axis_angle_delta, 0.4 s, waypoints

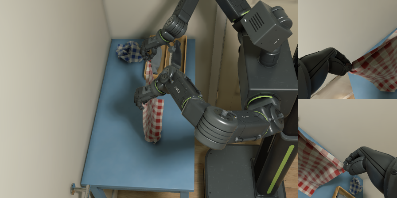R 499 -134 1100, 11 0 -99, 99 0 11, 0, tips 14 40 102, 18 50 106, 3 46 104, -10 43 102, -24 44 91. L 501 99 1100, 12 0 -99, -99 0 -12, 0, tips 15 -40 102, 18 -48 106, 3 -44 104, -10 -40 103, -23 -42 92. Base. Camera 338 872 2154, 11 -60 -79, -99 -8 -8

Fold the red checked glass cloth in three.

right position: 4.9 -0.1 -4.2; rotation: 0.03 -1.00 -0.06 5.9; thumb: 0.2 1.2 -0.6; index: 0.0 -1.3 -0.5; middle: 0.0 -0.1 -0.2; little: 0.0 0.1 0.0
left position: 4.9 0.0 -4.2; rotation: -0.07 -1.00 0.00 1.6; thumb: 0.0 -1.4 -0.7; index: -0.1 1.2 -0.5; middle: 0.0 0.3 -0.2; ring: 0.0 0.0 0.0; little: 0.0 0.0 0.0
base: 0.0 0.0 0.0
